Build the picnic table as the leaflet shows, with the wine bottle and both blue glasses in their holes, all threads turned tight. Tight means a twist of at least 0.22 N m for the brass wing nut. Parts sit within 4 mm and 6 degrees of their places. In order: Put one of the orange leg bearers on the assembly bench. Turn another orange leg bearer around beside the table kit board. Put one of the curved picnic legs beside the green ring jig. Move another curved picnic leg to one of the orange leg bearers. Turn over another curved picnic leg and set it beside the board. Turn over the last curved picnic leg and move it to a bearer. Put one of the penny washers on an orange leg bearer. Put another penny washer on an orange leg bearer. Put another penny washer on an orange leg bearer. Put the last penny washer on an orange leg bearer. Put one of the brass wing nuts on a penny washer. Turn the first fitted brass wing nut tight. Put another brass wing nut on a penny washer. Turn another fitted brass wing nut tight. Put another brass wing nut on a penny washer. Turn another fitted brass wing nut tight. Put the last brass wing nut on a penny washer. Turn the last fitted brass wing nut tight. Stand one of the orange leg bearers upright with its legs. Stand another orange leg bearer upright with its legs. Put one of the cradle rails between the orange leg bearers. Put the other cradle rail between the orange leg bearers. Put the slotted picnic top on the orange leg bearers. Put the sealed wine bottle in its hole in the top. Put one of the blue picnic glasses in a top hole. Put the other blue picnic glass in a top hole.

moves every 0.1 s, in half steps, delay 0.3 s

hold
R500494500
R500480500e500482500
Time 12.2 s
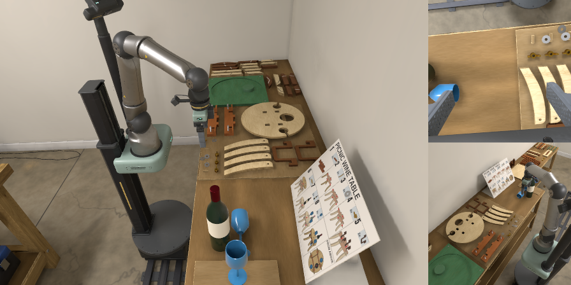C538 R478657463500600500504500600110e409585519

R500468500e500464500
R500466500e500458500
R500474500e501470498
hold
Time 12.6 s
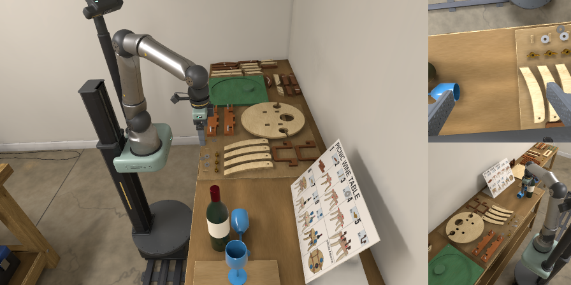C538 R478654463500600500504500600110e409583519

hold
hold
hold
hold
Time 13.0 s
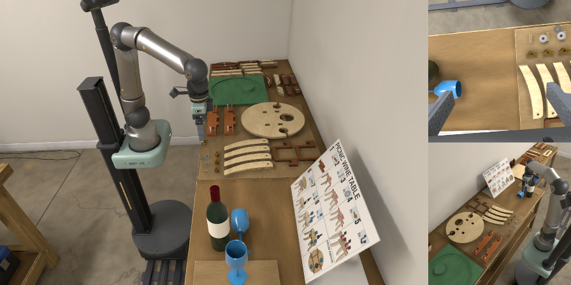C538 R478650463500600500504500600110e409577519

B500495500
B500482500
B500466500
B500454500
B500450500
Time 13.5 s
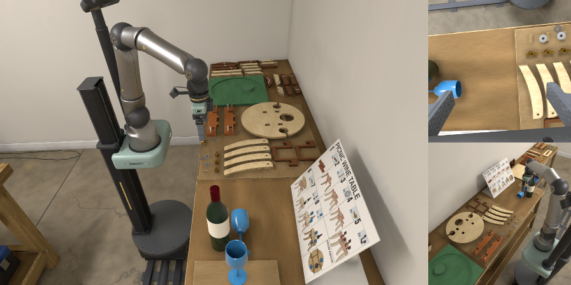C538 R478650462500600500504500600110e409577519

B501453500
B501463500
B500479500
hold
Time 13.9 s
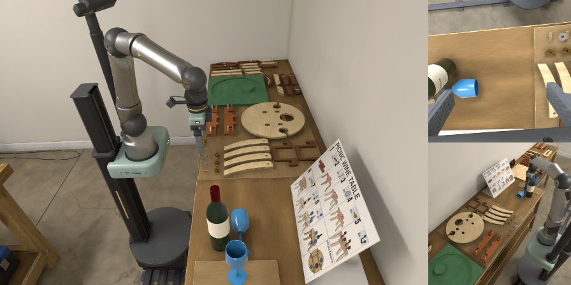C538 R477650444500600500504500600110e408577501

hold
hold
hold
hold
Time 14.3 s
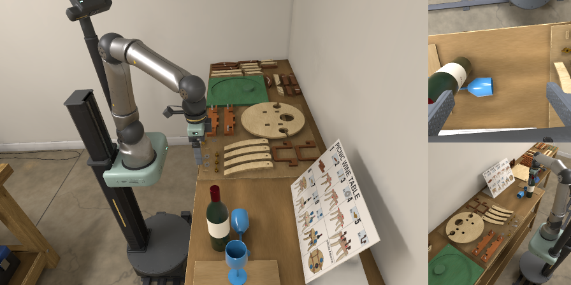C538 R477650433500600500504500600110e408577490

hold
R508518543500488500460
R516536586500474500500
R517540603500470500500
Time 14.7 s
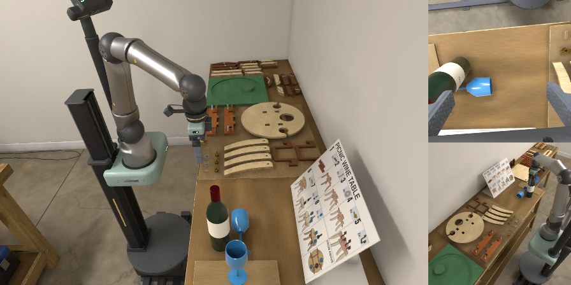C538 R477650434500600500504500600110e408577490

R517540599500472500500
R517540599500472500500
R518540602500470500500
R519540600500470500500
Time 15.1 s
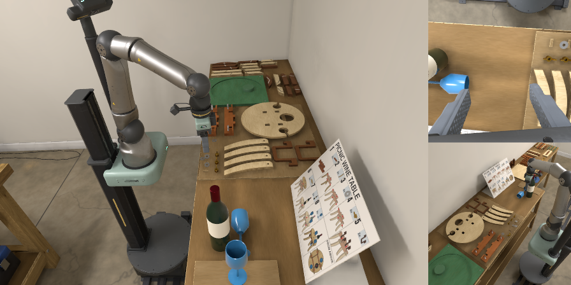C538 R480656449500600500489500599070e405576494

R519540600502470501500
R517540599503472499500
R517540599501472498500
R518540602500470500500
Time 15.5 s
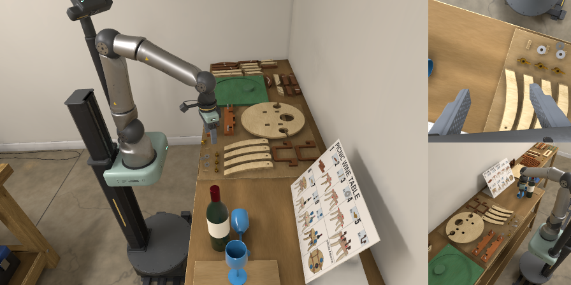C538 R484666474500600499464500593070e403576498

R518540602500470500500
R517540599501472498500
R517540599501472498500
R519540600502470501500
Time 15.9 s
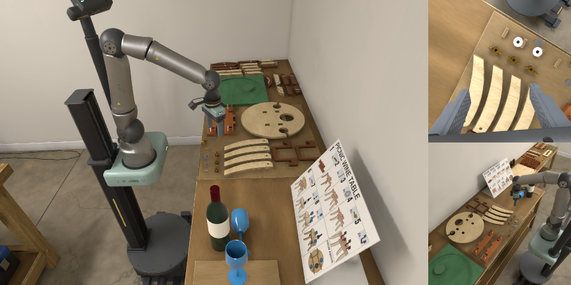C538 R488675496500600500444500583070e406576499

R519540600502470501500
R517540599500472500500
R519540600501472498500
R519540600501470498500
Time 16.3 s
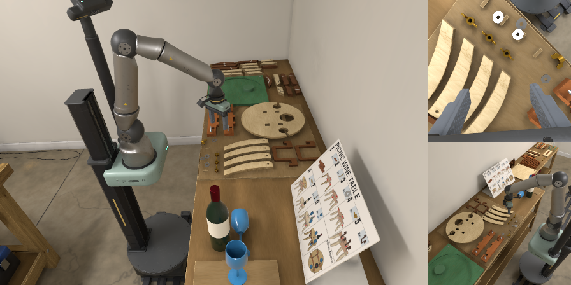C538 R491684518499600500427500568070e415578500

R517540599500470500500
R517540599500472500500
R519540600501472498500
R517540599503470499500
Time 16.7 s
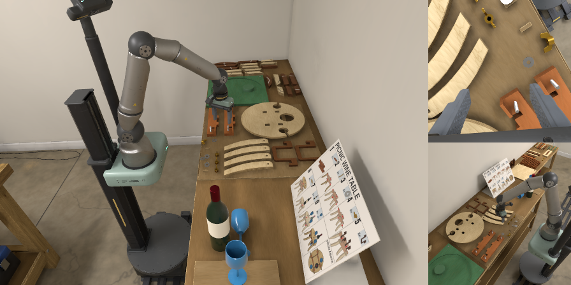C538 R495693540500600500413500550070e428582504

R517542599500470500500
R519540600500472500500
R518540602501472498500
R517540599501470498500
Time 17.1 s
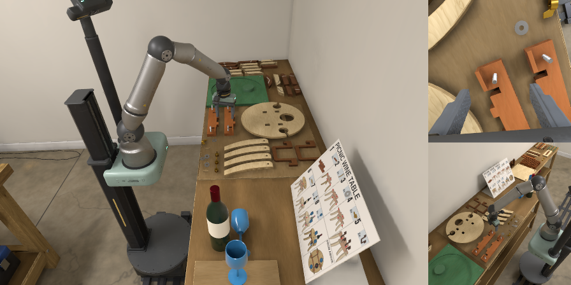C538 R498701560500600500405500532070e443589512

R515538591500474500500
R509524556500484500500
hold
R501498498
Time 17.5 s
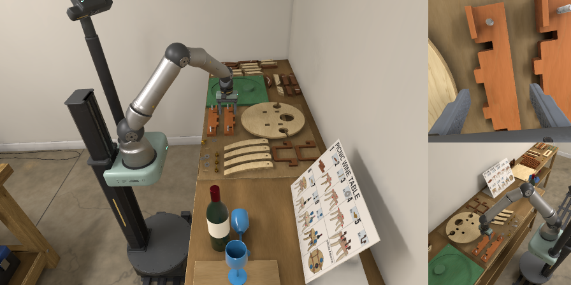C538 R503711585500600499400500508070e455601524

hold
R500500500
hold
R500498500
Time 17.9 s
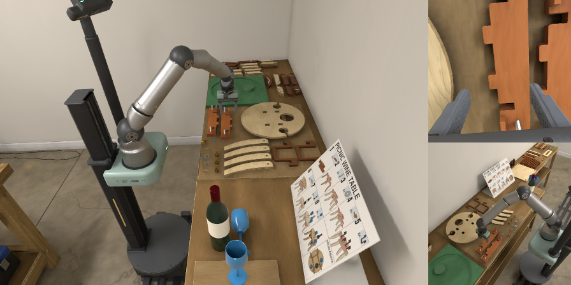C538 R504713589500600499400500503070e458605528

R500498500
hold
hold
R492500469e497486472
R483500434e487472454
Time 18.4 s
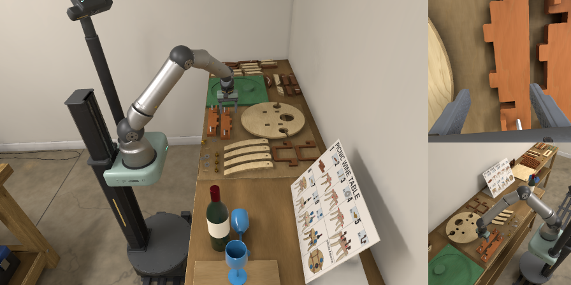C538 R503713589500600500400500503070e458605528

R480500420502500501500
R481502430
R489502457500500500500
hold
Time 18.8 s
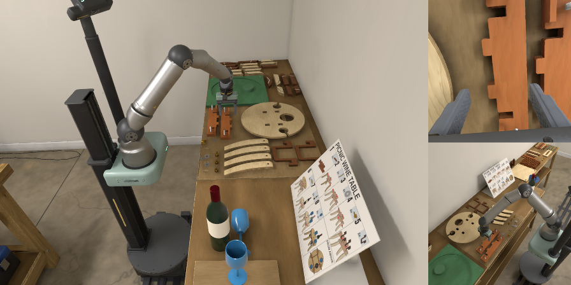C538 R502713582500600500400500503070e457602523

hold
R500500500
R498506499500500500512
R500532500
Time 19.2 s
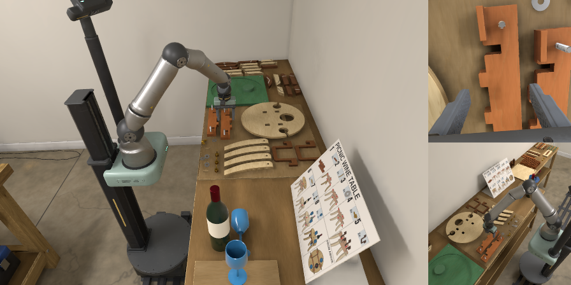C538 R499713573500600500400500503070e454598517

R501558498
R501562498
R500550500
R500534500
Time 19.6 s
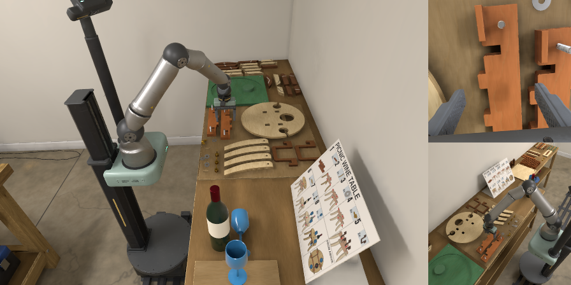C538 R499714572500600500400500503082e455600518

R500522500
hold
R500502500
hold
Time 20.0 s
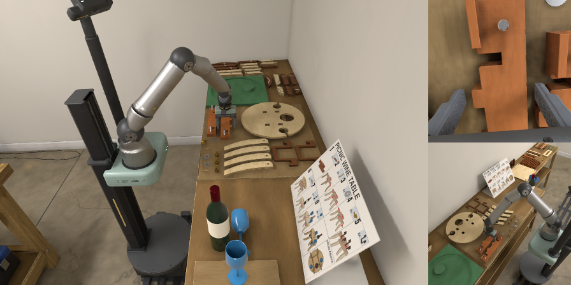C538 R499727572500600500400500503082e460605521

hold
hold
hold
R502500501
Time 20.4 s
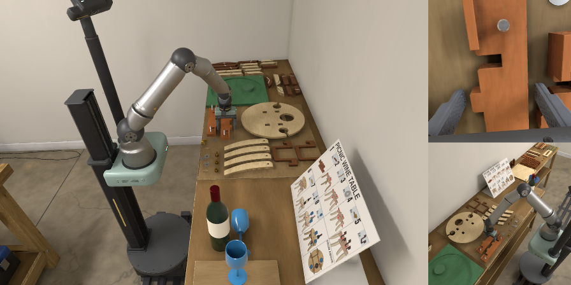C538 R499729572500600500400500503082e461605522

hold
hold
hold
R500502500500500500460
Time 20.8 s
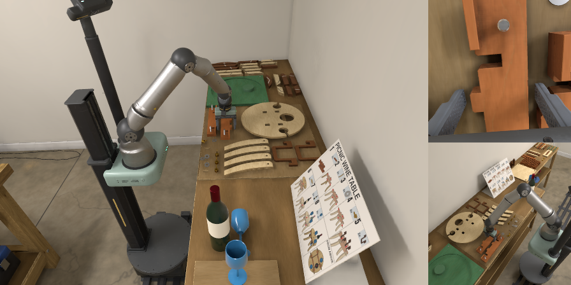C538 R499729572500600500400500503082e461605522

R500502500500500500460
R500502500500500500460
R500502500500500500490
R500502500500500500490
R500502500500500500490
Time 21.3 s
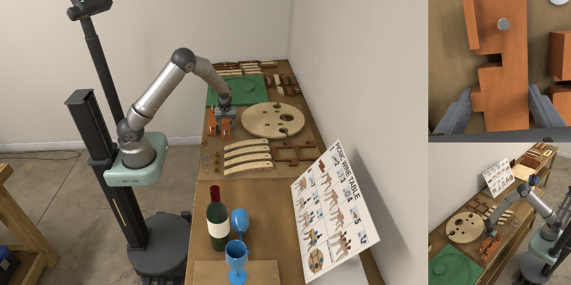C538 R499729572500600500400500503063e461605522

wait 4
R500476500
R502454497500498500500
R506450475500490500500
R515458450500480500500
R522470426500472500500
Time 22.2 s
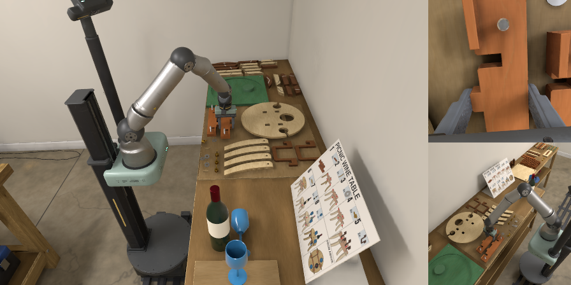C538 R499727572500600500400500503061e460604521

R526482412500466500500
R527488406500464500500
R527488406500464500500
R527488406500464500500
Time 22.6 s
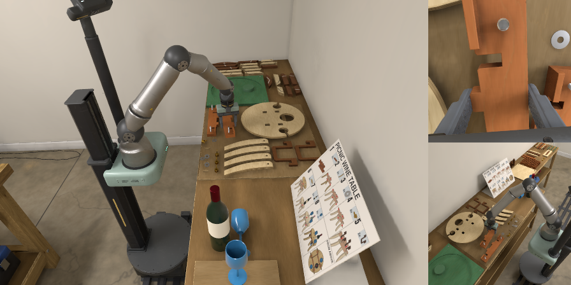C538 R503717560500600500401500486061e456599512

R527490406500464500500
R527488406500462500500
R527488406500462500500
R527488406500464500500
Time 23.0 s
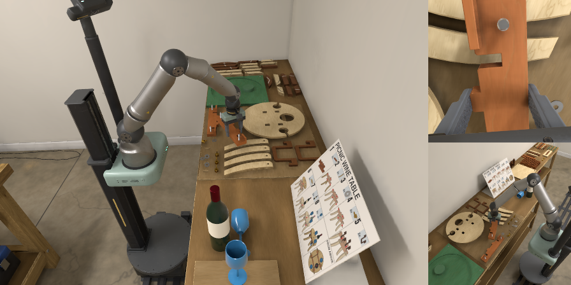C538 R509715541500600500408500462061e455597498

R526488407500464500500
R527488406499464502500
R529488407500464500500
R527488406500464500500
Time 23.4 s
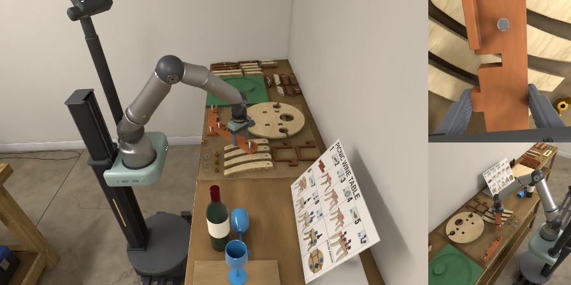C538 R516712518500600500425500434061e454598484

R525492406500462500500
R518502405500462500500
R508514403500464500500
R492530405500466500500
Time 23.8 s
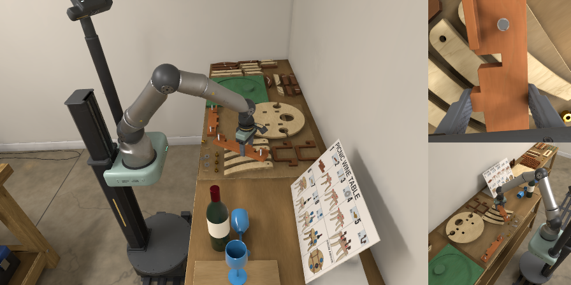C538 R521710500500600500443500418061e452600472

R483546408500466500500
R480552413500468500500
R480552420500472500500
R483550441500480500500
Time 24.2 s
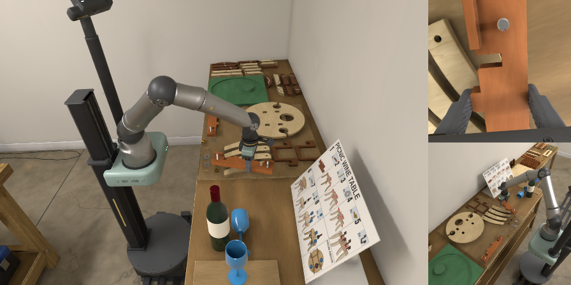C538 R522715476500600500471500404061e450605459

R488546464500488500500e502530468
R494536484499494502500
R499524494
R502510501
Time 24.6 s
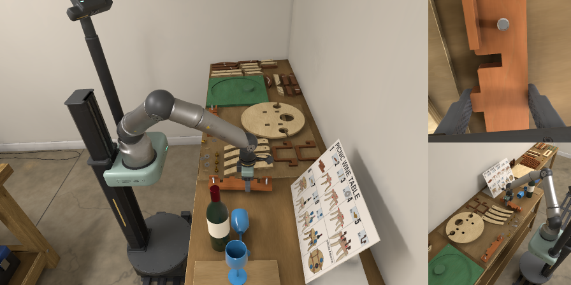C538 R519726461500600500490500401061e448612448

R500502500
hold
hold
R500500500500500500520
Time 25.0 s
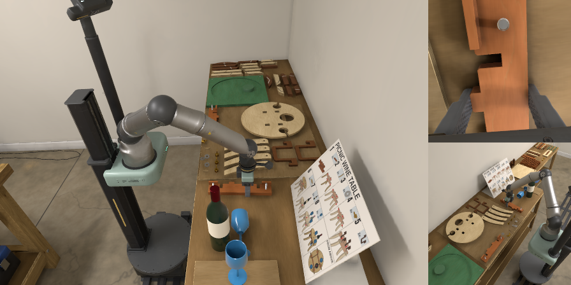C538 R518731459500600500492500400061e449615445

hold
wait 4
R500466500
R497434505500498500500
R488438526500490500500
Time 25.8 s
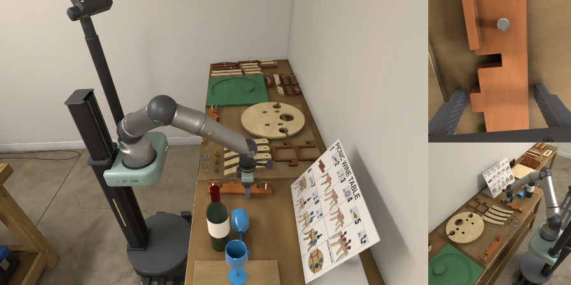C538 R518731459500600500492500400081e449615445

R481462552500480500500
R470480576500472500500
R462488592500466500500
R461494598500464500500
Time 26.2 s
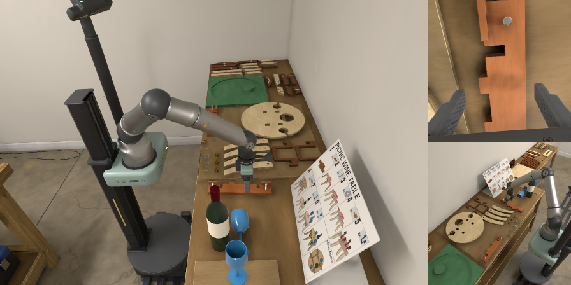C538 R517721462500600500495500400081e445609448

R460496600500464500500
R458496602500464500500
R458496602502464501500
R460496600502464501500
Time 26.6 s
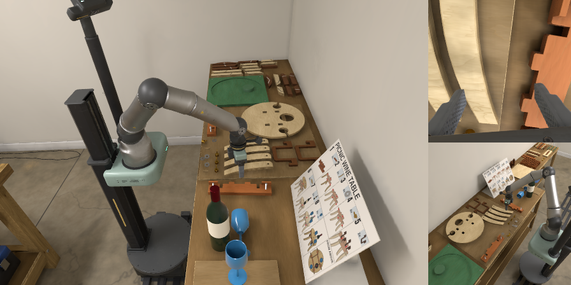C538 R509718480500600500519500402081e443603454

R461496598500464500500
R461496601500462500500
R460496600500462500500
R460498600502464501500
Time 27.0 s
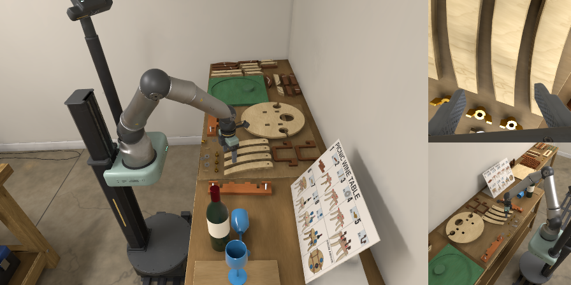C538 R500717503500600500546500411081e444599462

R460496600502464501500
R460496600500464500500
R460496600500464500500
R461496601502464501500
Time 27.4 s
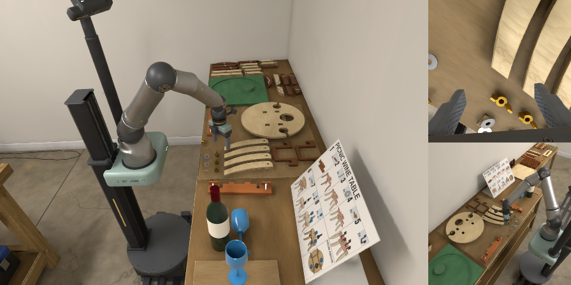C538 R491716525501600500569499428081e448598471

R466496602502464501500
R475496603500464500500
R485496605500464500500
R497496608500464500500e557552556
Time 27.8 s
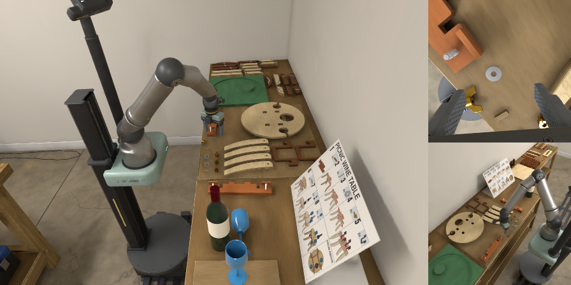C538 R482715547500600500586500450081e455599482

R505496608500466500500e564566553
R508498603500468500500e565578551
R507498597500468500500e574608540
R505498563502480501500e556592520
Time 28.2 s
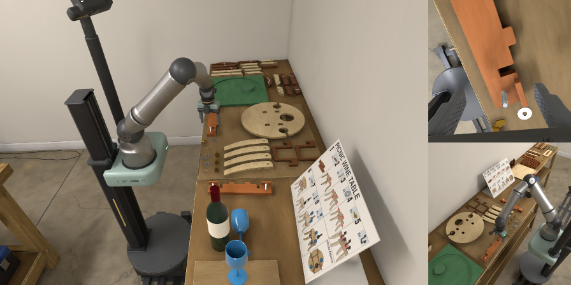C538 R478714571500600500597499476081e465607495

R505500522e523540505
Re503506499
R500500500
R500502500500500500488
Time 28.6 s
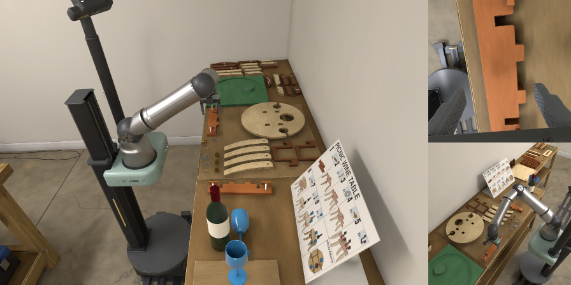C538 R479714589500600499600500496081e479626504

R499524497
R501554498
R501562498
R498552499
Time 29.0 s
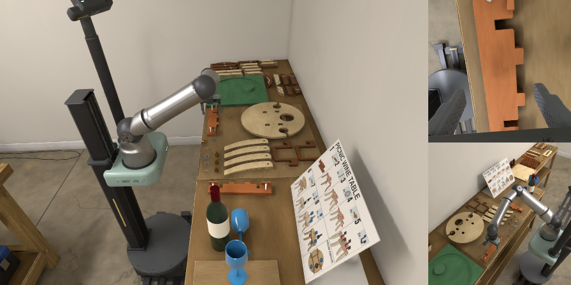C538 R479713590500600500600500497071e479627504

R500536500501500498500e508520505
R500524500e508516503
R500512500
hold
